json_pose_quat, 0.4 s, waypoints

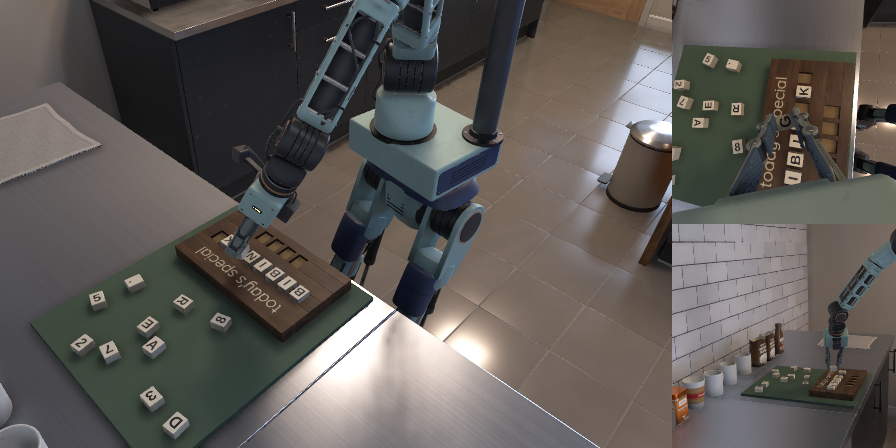R 485 38 106, 23 -42 -88, -88 -48 0, 29. Base. Camera 842 745 806, -49 -59 -65, -77 63 1
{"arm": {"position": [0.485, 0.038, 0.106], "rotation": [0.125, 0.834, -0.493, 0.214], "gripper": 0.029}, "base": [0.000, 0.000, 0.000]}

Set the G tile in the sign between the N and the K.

{"arm": {"position": [0.468, 0.003, 0.088], "rotation": [0.164, 0.735, -0.631, 0.188], "gripper": 0.021}}
